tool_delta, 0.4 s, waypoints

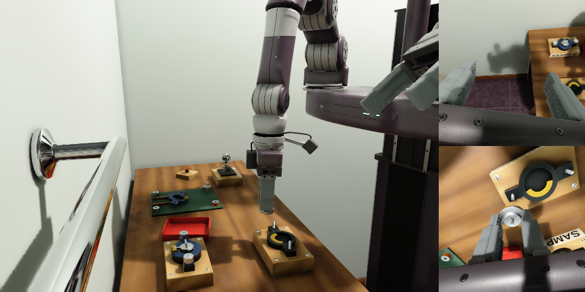R 95 299 668, -4 100 -3, -4 -3 -100, 28. L 222 51 418, -75 63 -19, -6 22 97, 94. Base. Camera 401, -1 25 97, 100 2 0

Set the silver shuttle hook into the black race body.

R535550511504504476492 L500501499500500500500 B500500500
